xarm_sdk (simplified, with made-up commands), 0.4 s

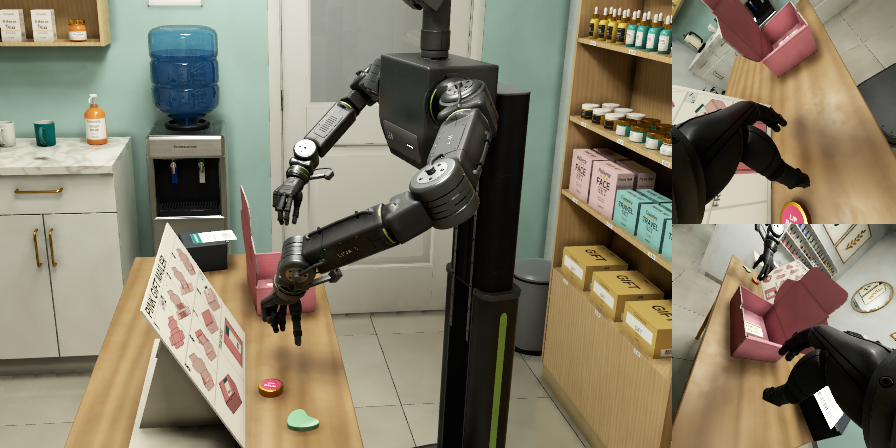R 307 -301 123, 17 20 -96, 63 73 26, 49, tips 13 8 105, 20 70 105, 6 70 105, -8 33 56, -18 33 50. L 456 240 76, -3 10 -99, -19 98 10, 71, tips 13 3 105, 20 -81 105, 5 -81 105, -8 -34 55, -18 -33 50. Base. Camera 801 1561 768, -30 -90 -32, -95 31 1
right.set_servo_cartesian([307.1, -301.4, 123.3, 164.8, -0.4, 139.3])
right.set_gripper_position(519)
right.move_thumb(13.1, 8.1, 104.8)
right.move_index(20.1, 69.9, 105.2)
right.move_middle(5.5, 70.1, 105.2)
right.move_ring(-7.9, 33.4, 55.6)
right.move_little(-17.8, 32.7, 50.4)
left.set_servo_cartesian([455.5, 239.7, 75.6, 174.1, -0.6, -168.9])
left.set_gripper_position(748)
left.move_thumb(13.0, 2.8, 104.5)
left.move_index(19.9, -80.8, 105.4)
left.move_middle(5.4, -80.6, 105.1)
left.move_ring(-8.0, -34.0, 55.2)
left.move_little(-18.1, -32.9, 50.1)
base.move(0.0, 0.0, 0.0)

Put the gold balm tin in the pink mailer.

right.set_servo_cartesian([307.1, -301.2, 123.3, 164.8, -0.4, 139.3])
right.set_gripper_position(517)
right.move_thumb(13.0, 8.4, 104.8)
right.move_index(20.0, 69.8, 105.2)
right.move_middle(5.5, 70.2, 105.2)
right.move_ring(-8.0, 33.3, 55.6)
right.move_little(-17.5, 32.7, 50.0)
left.set_servo_cartesian([505.9, 318.0, 63.4, 179.9, 0.3, -163.0])
left.set_gripper_position(746)
left.move_thumb(13.0, 2.7, 104.6)
left.move_index(19.9, -81.0, 105.4)
left.move_middle(5.3, -80.8, 105.1)
left.move_ring(-8.0, -34.1, 55.2)
left.move_little(-17.9, -32.9, 49.6)
